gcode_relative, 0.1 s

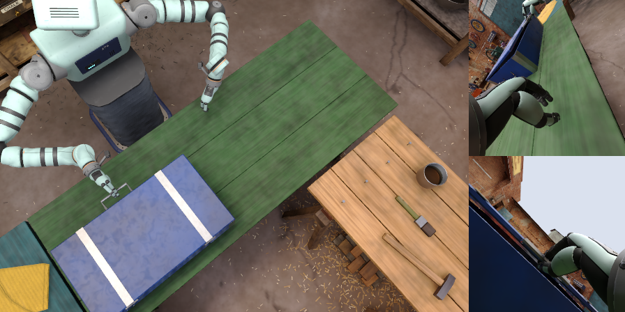R 612 -262 148, 81 1 -58, 58 1 82, 0, tips 13 35 104, 17 41 105, 5 36 103. L 493 249 72, 0 0 -100, -51 86 0, 24, tips 13 -21 104, 18 -58 106, 3 -58 105. Base. Camera 1085 -112 1470, -23 21 -95, 63 78 2

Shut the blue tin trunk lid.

T1 G91 G1 X-0.3 Y0.0 Z-4.1 A0.2 B-0.6 C-0.1 S0.0
T2 G91 G1 X0.0 Y0.0 Z0.0 A0.0 B0.0 C0.0 S24.0
